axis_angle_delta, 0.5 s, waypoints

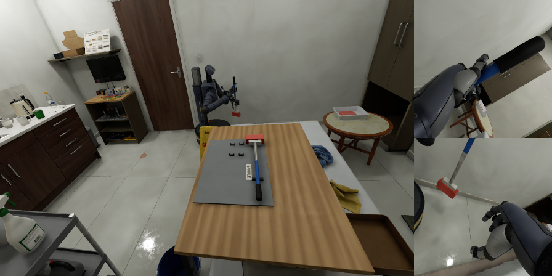R 356 -310 668, 5 9 -99, 55 83 10, 41, tips 15 8 124, 15 85 125, 7 43 74, -10 40 66, -21 39 60. L 406 -13 805, 78 -56 28, -56 -82 -11, 0, tips 64 -97 78, 22 -39 61, 6 -39 52, -12 -37 47, -28 -35 52. Base. Camera 358 -2486 1583, -16 84 -51, 98 10 -14

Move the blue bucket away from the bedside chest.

right position: 0.0 0.1 0.0; rotation: 0.36 -0.92 -0.13 0.1; gripper: 4.2; thumb: 0.0 0.0 0.0; index: 0.0 0.0 0.0; middle: 0.0 0.1 -0.1; ring: 0.0 0.1 0.0; little: 0.1 0.0 -0.1
left position: -0.1 0.0 0.1; rotation: 0.80 0.60 0.01 0.2; thumb: 0.0 0.1 0.1; index: 0.0 -0.2 -0.3; middle: 0.0 -0.5 0.0; ring: 0.0 -0.3 -0.1; little: 0.0 -0.2 -0.3
base: -8.7 -0.4 6.1
